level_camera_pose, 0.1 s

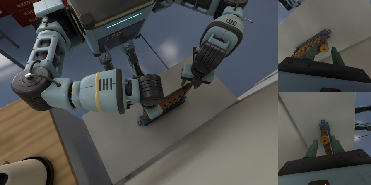R 27 580 166, 0 100 1, -48 -1 88, 46. L 217 580 281, 0 100 0, 97 0 -23, 46. Base. Camera 1595, -1 92 39, 100 1 0
R507645291500600501452499588046 L554645320500600500597500477046 B500500500

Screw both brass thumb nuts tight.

R506640292501600499451501587046 L554640321501600498598499478046
